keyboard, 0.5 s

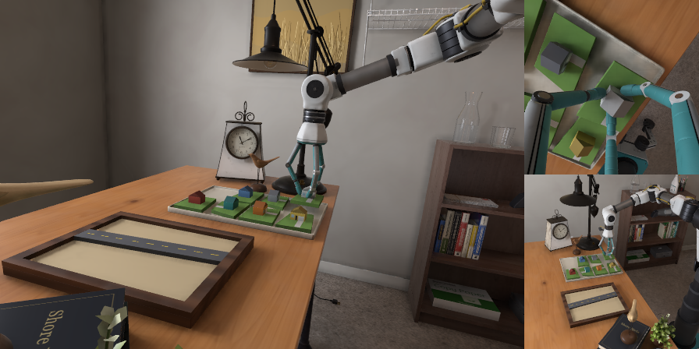R 145 236 872, -1 100 0, 95 1 -31, 25, tips 0 -15 198, 18 11 199, -18 10 199. Base. Camera 297, 1 22 98, 100 -7 0

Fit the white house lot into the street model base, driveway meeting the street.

> a85 r40 s72 k1 q26 x15 thumb 0 -1 1 middle 0 1 1
